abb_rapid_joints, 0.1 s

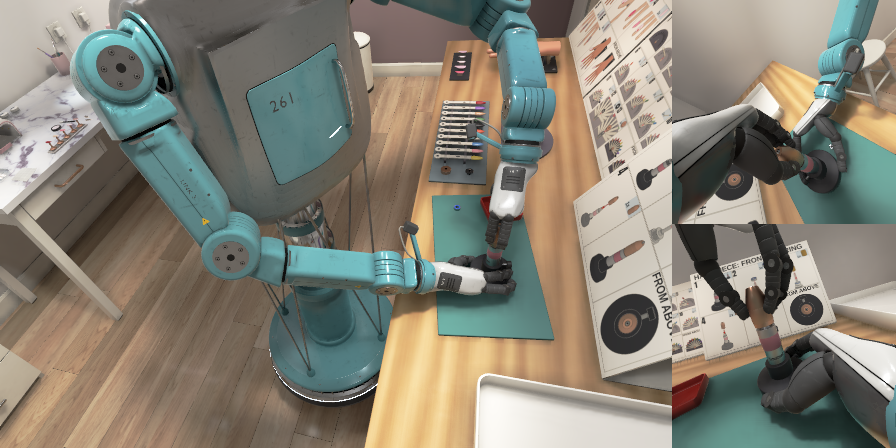R joints 25 4 -60 59 38 1 49, 439 127 21, 1 86 -51, 99 4 10, 67, tips 17 14 125, 22 92 127, 5 101 126. L joints 58 45 -77 101 71 -46 -13, 450 129 128, 0 1 -100, -45 90 0, 18, tips 15 -28 124, 25 -60 126, 6 -63 126. Torso joints 403. Base. Camera 663 -383 719, -56 42 -71, 70 70 -14
T_ROB_R: MoveAbsJ [24.9,3.7,-60.2,59.0,38.3,1.0,49.1], vmax, fine, tool0;
T_ROB_R: g_MoveTo 67.5;
T_ROB_R: Set_thumb [16.9,14.1,124.8];
T_ROB_R: Set_index [22.3,91.7,127.3];
T_ROB_R: Set_middle [5.3,101.5,125.6];
T_ROB_L: MoveAbsJ [58.2,45.4,-76.9,100.7,71.1,-45.9,-12.8], vmax, fine, tool0;
T_ROB_L: g_MoveTo 18.4;
T_ROB_L: Set_thumb [14.5,-27.8,124.0];
T_ROB_L: Set_index [24.6,-59.9,125.5];
T_ROB_L: Set_middle [6.3,-62.6,125.5];
Set_torso [403.0];
Set_base [0.0,0.0,0.0];

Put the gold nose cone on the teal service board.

T_ROB_R: MoveAbsJ [24.9,3.8,-60.0,59.4,38.5,0.2,49.3], vmax, fine, tool0;
T_ROB_R: g_MoveTo 52.5;
T_ROB_R: Set_thumb [19.9,43.5,118.0];
T_ROB_R: Set_index [18.0,82.0,127.8];
T_ROB_R: Set_middle [7.4,79.0,125.3];
T_ROB_L: MoveAbsJ [45.3,43.6,-63.8,109.2,43.7,-56.1,19.6], vmax, fine, tool0;
T_ROB_L: g_MoveTo 3.6;
T_ROB_L: Set_thumb [16.0,-39.2,121.2];
T_ROB_L: Set_index [23.1,-53.2,123.5];
T_ROB_L: Set_middle [6.3,-54.5,122.5];
Set_torso [402.2];
